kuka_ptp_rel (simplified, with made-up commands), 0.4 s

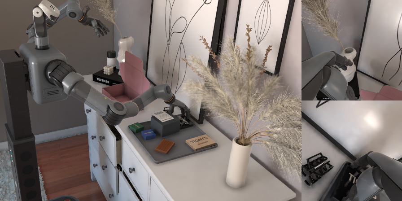R joints 35 51 -39 87 35 -58 42, 722 -310 985, 2 -2 -100, 100 -7 2, 93, tips 16 -5 124, 28 99 125, 6 109 124, -17 101 121. L joints 29 90 16 124 -99 86 -83, 513 223 1368, 39 -50 -77, -75 -66 4, 96, tips 17 13 122, 29 -106 123, 6 -107 125, -18 -107 121. Torso joints 773. Base. Camera -303 -1630 1922, 48 75 -45, 85 -53 3

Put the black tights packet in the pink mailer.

R: PTP_REL {A1 0.64, A2 0.82, A3 0.85, A4 1.86, A5 0.58, A6 -2.20, A7 0.23}
R: GRIP(95.8)
R: SET_thumb({thumb_x 0.0, thumb_y -2.9, thumb_z -1.4})
R: SET_index({index_x 0.9, index_y 2.3, index_z -1.5})
R: SET_middle({middle_x 0.0, middle_y 1.3, middle_z -0.3})
R: SET_ring({ring_x -0.2, ring_y 1.8, ring_z 0.0})
L: PTP_REL {A1 0.13, A2 0.04, A3 0.00, A4 -0.05, A5 0.05, A6 0.05, A7 -0.01}
SET_base({forward 0.0, left 0.0, turn_left -0.06})
